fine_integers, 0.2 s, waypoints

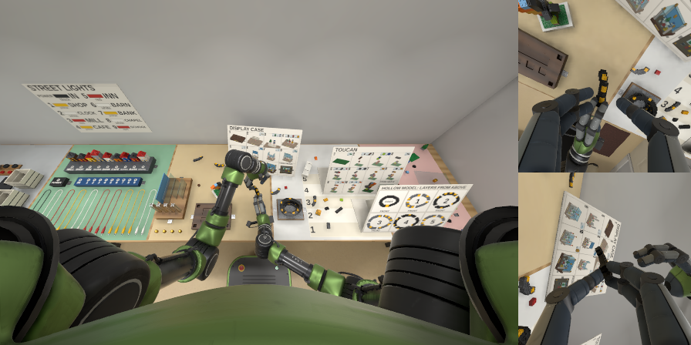R 431 -1 167, 98 18 6, -12 31 94, 0, tips 0 -8 145, 12 11 146, -12 7 146. L 473 10 234, -2 1 -100, 40 -92 -2, 32, tips 0 25 145, 12 -24 147, -12 -24 146. Base. Head 0 59. Camera 100 0 960, 51 0 -86, 0 -100 0
43132,-63,16680,8136,13985,11256,0,0,-814,14469,1151,1056,14569,-1152,677,14580,47269,955,23367,-30594,-6419,273,3186,0,2523,14528,1151,-2383,14656,-1152,-2364,14624,0,0,0,7,10297

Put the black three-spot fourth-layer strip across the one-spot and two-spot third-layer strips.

43109,-97,16811,12292,11973,15410,0,0,-120,14130,1152,238,14248,-1152,190,14378,47183,1138,23303,-30115,-8264,215,3178,0,2531,14524,1151,-2395,14650,-1152,-2387,14625,10,-8,-3,-1,10297
